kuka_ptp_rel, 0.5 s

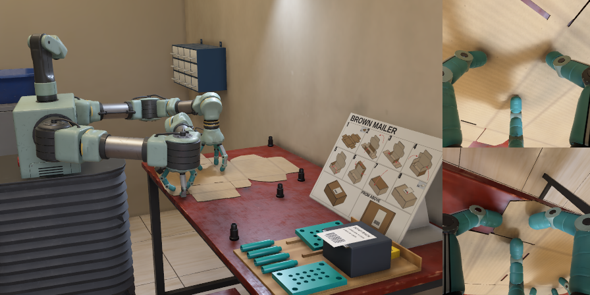R joints 86 31 -88 117 -123 98 147, 416 -60 7, 0 17 -98, 0 98 17, 35, tips 0 -27 135, 21 13 133, -21 13 133. L joints 82 25 -76 75 -141 121 68, 587 156 17, 0 -1 -100, 49 87 -1, 81, tips 0 49 146, 43 -24 146, -41 -24 146. Torso joints 182. Base. Camera 122 -1682 604, 25 93 -26, 96 -27 -3

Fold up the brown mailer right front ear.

R: PTP_REL {A1 -1.41, A2 3.25, A3 6.29, A4 1.48, A5 4.24, A6 -3.64, A7 -0.83}
R: GRIP(31.1)
R: SET_thumb({thumb_x 0.0, thumb_y 2.6, thumb_z -0.5})
R: SET_middle({middle_x 0.4, middle_y -1.7, middle_z -0.3})
L: PTP_REL {A1 -0.02, A2 0.08, A3 0.03, A4 0.14, A5 -0.01, A6 0.01, A7 0.05}
L: GRIP(81.6)
L: SET_thumb({thumb_x 0.0, thumb_y -1.6, thumb_z -0.5})
L: SET_index({index_x -1.0, index_y -1.0, index_z 0.7})
L: SET_middle({middle_x -0.8, middle_y -0.3, middle_z 0.9})
